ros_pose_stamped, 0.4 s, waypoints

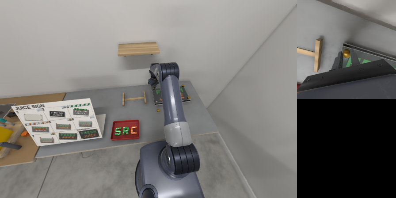R 680 -3 56, 0 0 -100, 56 -83 0, 25. Base. Head -8 52. Camera 16 143 749, 61 -9 -79, -14 -99 0
pose: {position: {x: 0.6797, y: -0.0027, z: 0.0560}, orientation: {x: -0.956, y: -0.293, z: 0.001, w: 0.001}}
gripper: {position: 0.0246}
base: {forward: 0.0000, left: 0.0000, turn_left: 0.000}
head: {pan: -0.139, tilt: 0.909}

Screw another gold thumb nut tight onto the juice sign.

pose: {position: {x: 0.6797, y: -0.0032, z: 0.0565}, orientation: {x: -0.994, y: -0.107, z: -0.003, w: -0.001}}
gripper: {position: 0.0396}
base: {forward: 0.0000, left: -0.0001, turn_left: 0.000}
head: {pan: -0.138, tilt: 0.909}
